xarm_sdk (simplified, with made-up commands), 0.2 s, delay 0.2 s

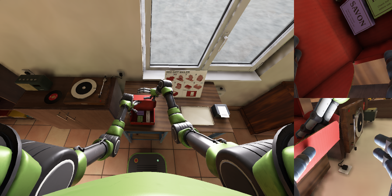R 609 38 268, 12 89 -44, 3 44 90, 91, tips 0 -52 146, 12 55 147, -12 55 147. L 560 112 122, 38 -32 -87, -65 58 -49, 126, tips 0 75 145, 12 -74 147, -12 -73 147. Base. Head 0 58. Camera 99 -1 1032, 53 0 -85, 0 -100 0
right.set_servo_cartesian([609.5, 38.4, 267.7, 116.0, 1.1, 173.2])
right.set_gripper_position(612)
right.move_thumb(0.0, -52.5, 146.1)
right.move_index(11.5, 55.3, 146.8)
right.move_middle(-11.5, 55.3, 146.8)
left.set_servo_cartesian([559.6, 111.7, 122.4, -150.4, 0.8, -131.1])
left.set_gripper_position(850)
left.move_thumb(0.0, 74.8, 145.0)
left.move_index(11.5, -73.8, 146.6)
left.move_middle(-11.5, -73.5, 146.7)
base.move(0.0, 0.0, 0.0)
head.move(0.0, 57.9)

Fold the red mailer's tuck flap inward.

right.set_servo_cartesian([605.1, 38.5, 241.5, 116.0, 0.4, 173.1])
right.set_gripper_position(661)
right.move_thumb(0.0, -60.6, 144.8)
right.move_index(11.5, 56.0, 146.6)
right.move_middle(-11.5, 56.0, 146.5)
left.set_servo_cartesian([558.5, 112.2, 112.6, -150.1, 0.0, -130.3])
left.move_thumb(0.0, 82.2, 141.6)
left.move_index(11.5, -74.0, 146.9)
left.move_middle(-11.5, -73.9, 146.8)
base.move(0.0, 0.1, 0.0)
